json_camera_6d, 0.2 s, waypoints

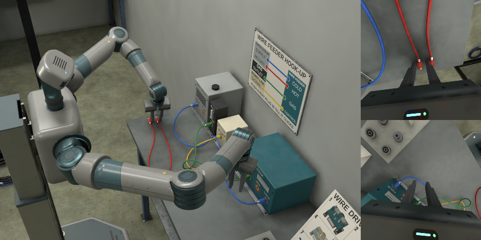R 225 269 1608, 0 77 63, -89 -29 36, 32. L -128 -5 2131, -8 51 85, -98 14 -17, 32. Base. Camera 1364, 0 -77 -63
{"right": {"position": [0.225, 0.269, 1.608], "rotation": [-0.463, 0.560, -0.688, -0.887, -0.295, 0.356], "gripper": 0.032}, "left": {"position": [-0.128, -0.005, 2.131], "rotation": [0.204, 0.847, -0.491, -0.976, 0.135, -0.173], "gripper": 0.032}, "base": [0.000, 0.000, 0.000]}

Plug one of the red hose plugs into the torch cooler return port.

{"right": {"position": [0.225, 0.269, 1.608], "rotation": [-0.463, 0.560, -0.687, -0.887, -0.295, 0.356], "gripper": 0.032}, "left": {"position": [-0.128, -0.003, 2.132], "rotation": [0.204, 0.847, -0.490, -0.976, 0.134, -0.174], "gripper": 0.000}, "base": [0.000, 0.000, 0.000]}
